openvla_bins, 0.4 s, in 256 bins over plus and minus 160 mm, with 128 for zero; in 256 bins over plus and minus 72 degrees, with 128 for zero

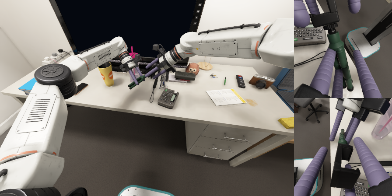R 15 -139 643, -72 40 57, -30 -92 26, 66. L -46 -98 687, 50 86 4, -47 31 -82, 43. Camera 599, 0 -70 -72

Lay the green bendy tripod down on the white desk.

129 127 129 181 99 86 146 128 128 128 128 128 128 75
